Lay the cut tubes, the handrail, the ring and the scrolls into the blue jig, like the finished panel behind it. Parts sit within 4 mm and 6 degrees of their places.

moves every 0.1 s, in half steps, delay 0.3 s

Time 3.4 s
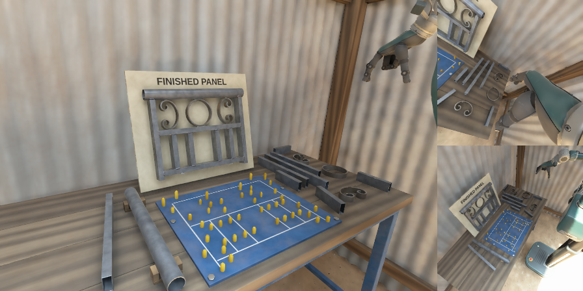C517 R630500443499600499454500589096t515488623i524605624m506606625r490540566l479539560e710458375

hold
R497498499
R496502502500498500500
R497508506499492498500
R498514513498486496500
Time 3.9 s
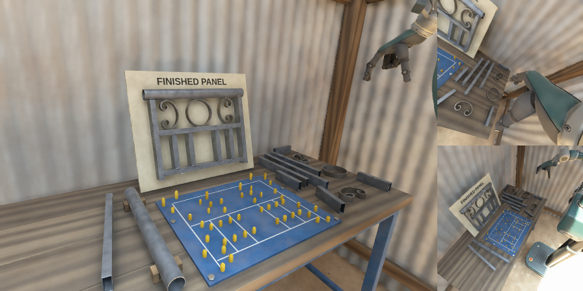C517 R630500443499600499454500589096t515488623i524605624m506606625r490540566l479539560e710458375

R496522518497480495500e496518523
R497532524496476493500e495522528
R497544529494470494500e495534532
R502554533495466496500e492548536
R504564537496464497500e493552533
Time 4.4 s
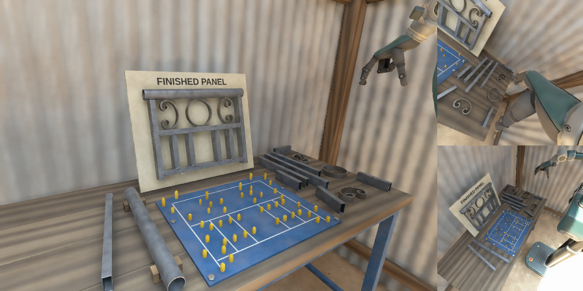C517 R630504446502600498444503583096t515488623i524605624m506606625r490540566l479539560e710461378

R508574536496462497500e492558532
R512586534497460499500e490566528
R516596530498460501500e494570519
R522604524499464503500e492568514
R527610517502466504500e492570507
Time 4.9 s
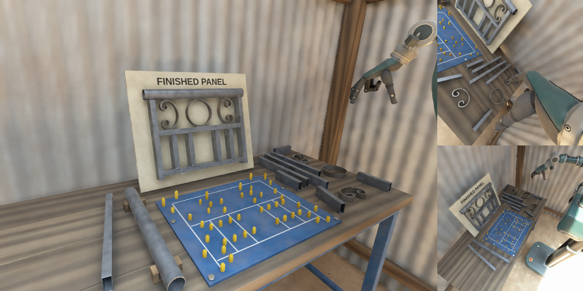C517 R633524457507600494419509557096t515488623i524605624m506606625r490540566l479539560e707478389

R531612511503468505500e493572499
R535612501503472505500e493568495
R536606494503474505500e495564487
R534600486505478504500e496558484
R532588483504482503500
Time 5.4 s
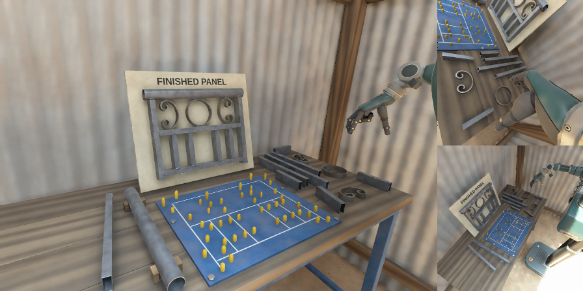C517 R640554462504600496405504531096t515488623i524605624m506606625r490540566l479539560e706497390

R529572482504486503500
R523556483502490504500
R516538487501494502500
R507520492
R502506495
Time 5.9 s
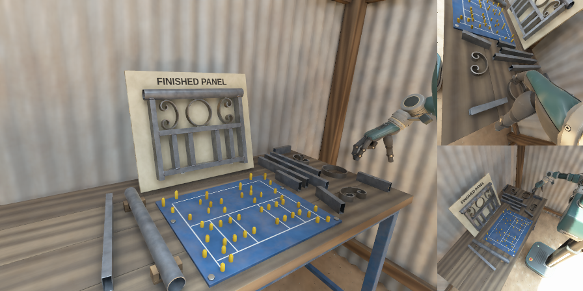C517 R648575459500600500401500517096t515488623i524605624m506606625r490540566l479539560e705507386

hold
hold
hold
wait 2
R498496496
hold
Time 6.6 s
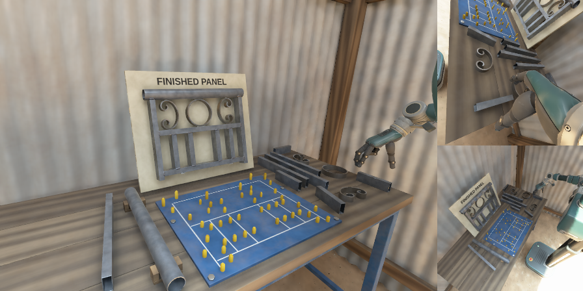C517 R649579458500600500401500515096t515488623i524605624m506606625r490540566l479539560e705510385

R500496496
hold
hold
B500499501
B500497508
B499492520
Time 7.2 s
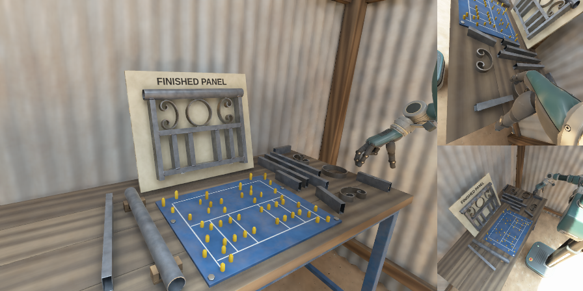C517 R650578457500600500401500515096t515488623i524605624m506606625r490540566l479539560e705509385

B498487534
B498482546
B498478555
B497474564
B497471571
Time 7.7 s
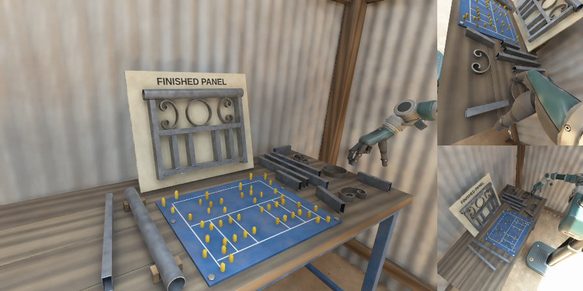C517 R641578463500600500400500506096t515488623i524605624m506606625r490540566l479539560e703509395

R498498496 B497470576
B498469577
B498469578
B498469577
B498471573
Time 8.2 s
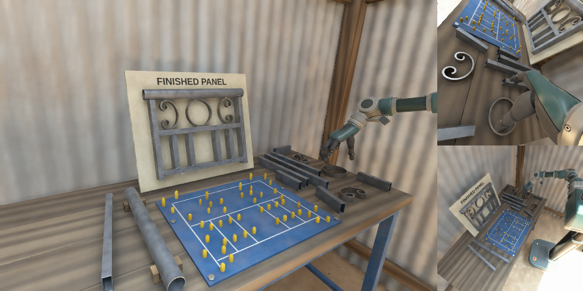C517 R615578474500600500402500480096t515488623i524605624m506606625r490540566l479539560e692509425

B498474566
B498477558
B498481549
B498485538
B498490526
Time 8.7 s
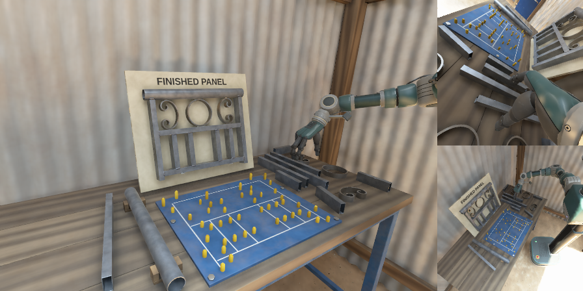C517 R587578478500600500411500455096t515488623i524605624m506606625r490540566l479539560e674509451

B499495513
hold
hold
R503502496t500503501i500494501m500497500 B500500500
R504506495t500509501i500488501m500491500
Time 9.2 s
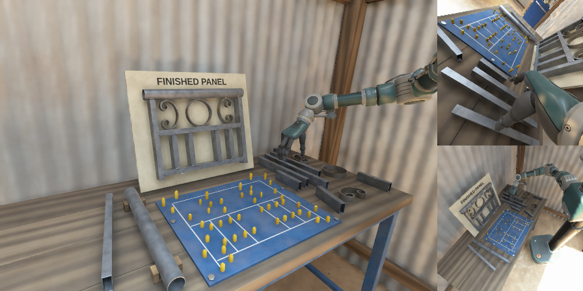C517 R578578478500600500415500448096t515488623i524605624m506606625r490540566l479539560e667509458

R505510497t500512501i500486501m500488500
R506514494501502502500t500512500i500488500m500488500
R504514495t500511500i500489500m500488500
R503510496t500512500i500489500m500488500
R501504497t500514500i500489500m500488500
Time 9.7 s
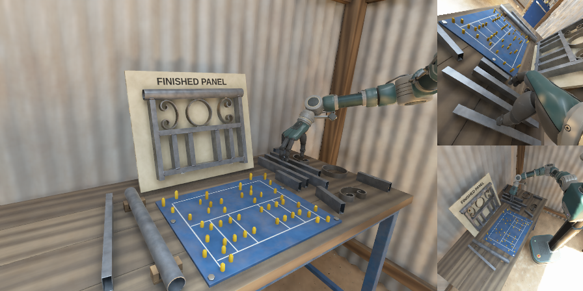C517 R578581477500600500414500448078t515500624i524590626m506595625r490540566l479539560e667510457

Rt500512500i500488500m500488500
Rt500511500i500495500m500488500
Rt500508500i500494500m500495500
R501498497t500502500m500495500
Rt500503500
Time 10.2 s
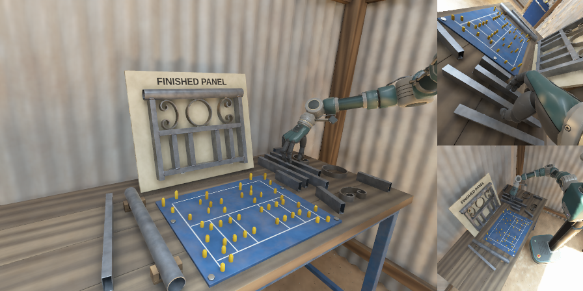C517 R579582477500600500414500449042t515517624i524574626m506576625r490540566l479539560e667511457

Rt500504499i500497499m500496499
Rt500501500i500499500m500499500
R501500497t500501500
R502512499i500501500
R501524502499498503500
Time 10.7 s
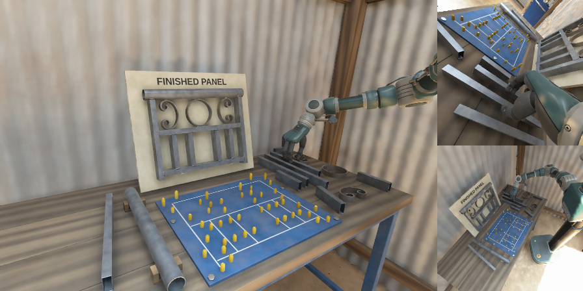C517 R579582477500600500414500449032t515523624i524570625m506570625r490540566l479539560e667511457

R500534500
R501538497
R501530497
R501520497
R503514496t500503500i500498500m500498500
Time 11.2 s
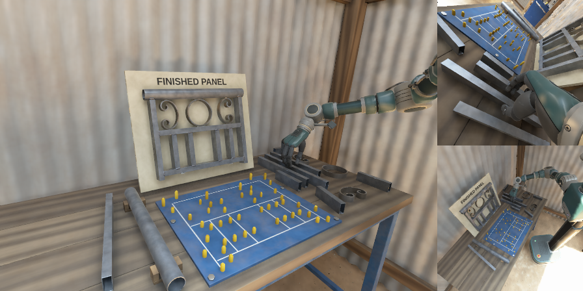C517 R578589477498600499415498448032t515523624i524570625m506571625r490540566l479539560e666517455

Rt500505500i500496500m500496500
R504512498m500497501
Rt500504500i500496500m500497501
Rt500504500i500496500m500496501
Rt500504500i500496500m500496500
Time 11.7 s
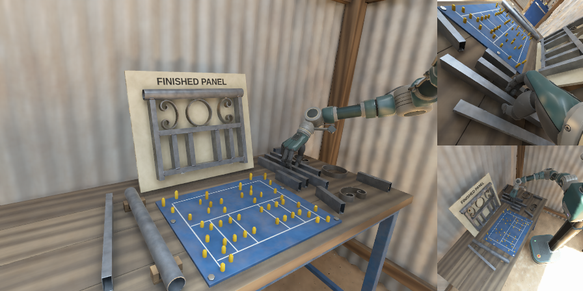C517 R579592477498600499415497448025t515526624i524568625m506566624r490540566l479539560e665519454

Rt500504500i500496500m500495500
Rt500499500i500496500m500495500
Ri500496500m500495500
Ri500496500m500500499
Ri500495500
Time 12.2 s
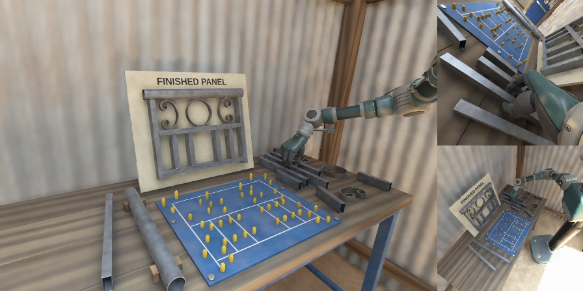C517 R579592477498600500415498448016t515530625i524562625m506560625r490540566l479539560e665519454

Ri500495500
Rt500507498i499498499m500497499
Rt501516496i499495498m500493498r500500498l500500498
Rt502524492i498492496m499489496r500500497l501500497
Rt502524492i498490496
